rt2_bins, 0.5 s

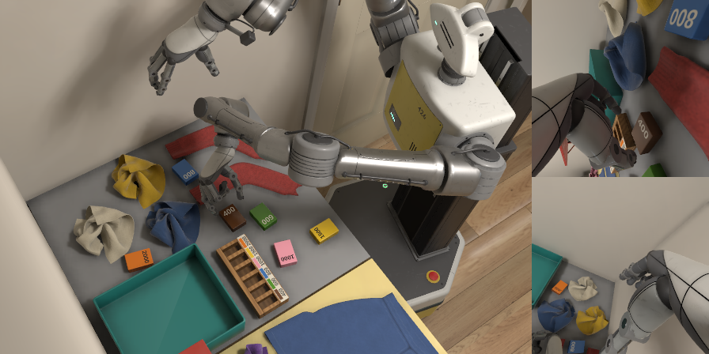R 677 -82 484, 0 0 -100, 100 0 0, 104, tips 9 -10 133, 25 112 135, 7 113 135, -11 113 131. L 615 -5 59, -22 68 -70, -95 -31 0, 40, tips 12 -12 134, 16 -90 136, 6 -47 80, -11 -44 71. Base. Camera 873 760 1504, -22 -47 -85, -94 34 6

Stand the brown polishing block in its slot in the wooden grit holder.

0 128 128 128 128 128 128 0 128 128 128 128 128 128 128 128 128 128 128 128 129 128 119 128 128 128 156 128 128 128 128 128 128 128 128 128 128 128 128 128 128 128
